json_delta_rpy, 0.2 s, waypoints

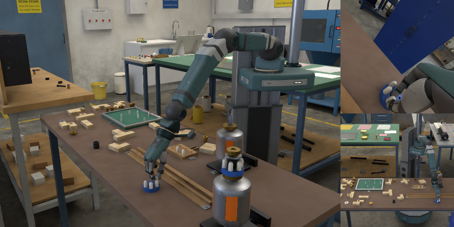R 534 -553 37, 0 -1 -100, 64 -77 1, 1, tips 16 35 124, 16 57 125, 7 45 62. Base. Camera 1526 -570 569, -95 7 -29, 8 100 -2

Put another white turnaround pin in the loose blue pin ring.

{"arm": {"position": {"x": 0.0, "y": 0.1, "z": 0.0}, "rotation": {"roll": -0.1, "pitch": 0.1, "yaw": -0.1}, "grip": 0.00, "thumb": {"thumb_x": -0.5, "thumb_y": -1.0, "thumb_z": 0.0}, "index": {"index_x": 0.0, "index_y": 0.6, "index_z": 0.0}, "middle": {"middle_x": 0.0, "middle_y": 0.0, "middle_z": -0.1}}, "base": {"forward": 0.1, "left": 0.0, "turn_left": 0.0}}
